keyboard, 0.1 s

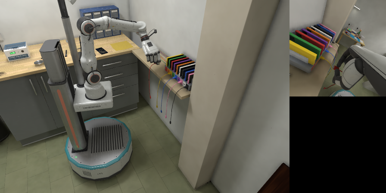R 80 727 1349, 15 99 1, 43 -5 -90, 2, tips 24 49 154, 26 81 156, 9 64 89, -15 61 80, -31 60 72. Base. Camera 1728, -1 61 79, 100 1 0

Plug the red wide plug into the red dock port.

> a1 x1 B -1 0 0.0
